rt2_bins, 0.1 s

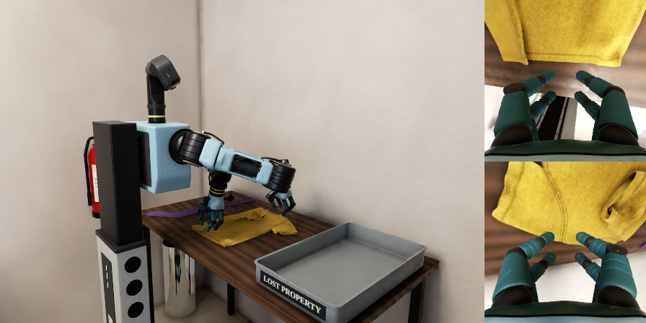R 560 -153 80, 29 21 -93, -6 98 20, 30, tips 19 -23 131, 19 23 131, -19 23 131, -19 -23 131. L 214 -81 71, -13 21 -97, -3 -98 -21, 30, tips 19 23 131, 19 -23 131, -19 -23 131, -19 23 131. Base. Camera -483 -1124 562, 63 75 -18, 77 -64 0

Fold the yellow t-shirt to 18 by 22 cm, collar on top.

0 128 126 128 129 128 128 186 128 128 128 128 128 128 128 128 128 128 128 128 128 125 128 129 128 128 186 128 128 128 128 128 128 128 128 128 128 128 128 128 122 128
